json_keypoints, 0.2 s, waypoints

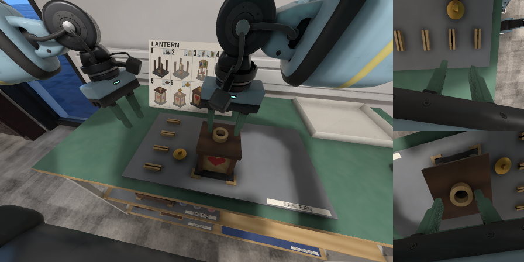R 463 -13 176, 1 -1 -100, 2 100 -1, 54. L 472 241 163, -6 -21 -98, -96 27 0, 36. Base. Head 10 46. Camera 223 14 411, 68 12 -73, 17 -99 0
{"right": {"points": [462.7, -12.1, 295.6, 462.5, -49.9, 175.9, 464.1, 23.9, 175.3]}, "left": {"points": [478.2, 266.0, 279.9, 444.6, 248.3, 162.7, 498.5, 233.3, 162.8]}, "base": [0.0, 0.0, 0.000], "head": [0.173, 0.811]}

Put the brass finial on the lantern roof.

{"right": {"points": [445.1, -95.5, 318.4, 444.1, -133.9, 198.9, 446.3, -60.1, 197.9]}, "left": {"points": [477.1, 186.3, 222.6, 443.5, 168.6, 105.4, 497.4, 153.5, 105.6]}, "base": [0.0, 0.1, 0.000]}
